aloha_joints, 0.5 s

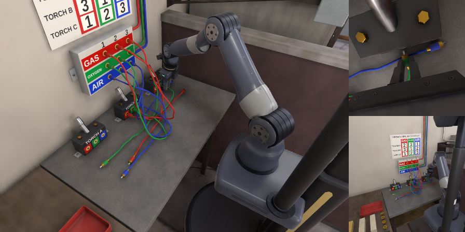R joints 23 56 64 4 52 -26, 609 -219 32, 15 0 -99, 1 -100 0, 15. Torso joints 462. Base. Camera 88 620 748, 35 -63 -69, -86 -51 3
[0.403, 0.971, 1.120, 0.078, 0.915, -0.454, 0.13, 0.462, 0.000, 0.000, 0.000]

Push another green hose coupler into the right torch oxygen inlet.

[0.398, 0.982, 1.081, 0.077, 0.935, -0.447, 0.00, 0.462, 0.000, 0.000, 0.000]
